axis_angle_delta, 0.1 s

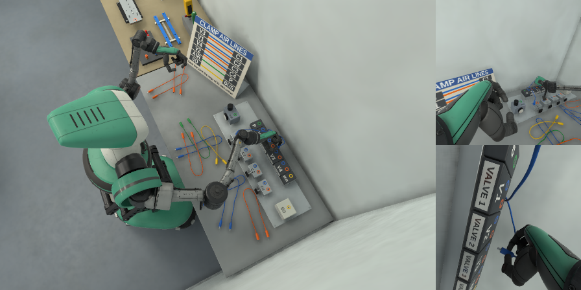R 720 -232 114, 43 -82 -39, 88 47 0, 1, tips 17 35 107, 18 56 109, 7 45 62, -10 44 55, -22 42 50. L 409 258 326, 9 -70 -71, -98 8 -20, 13, tips 17 -27 106, 17 -67 108, 7 -43 74, -10 -41 66, -22 -39 60. Base. Camera 222 -551 1425, 16 33 -93, 90 -43 0

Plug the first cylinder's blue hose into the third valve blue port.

right position: -0.1 -0.2 -0.7; rotation: -0.26 -0.17 -0.95 9.5; gripper: 0.0; thumb: 0.2 1.2 -0.6; index: 0.3 -1.2 -0.7; middle: 0.0 -0.1 0.0; ring: 0.0 0.0 0.1; little: 0.0 0.0 0.0
left position: 0.0 0.0 0.0; gripper: 1.3; thumb: 0.0 0.0 0.0; index: 0.0 0.0 0.0; middle: 0.0 0.0 -0.1; ring: 0.0 0.0 0.0; little: 0.0 0.0 0.0
base: 0.0 0.0 0.0
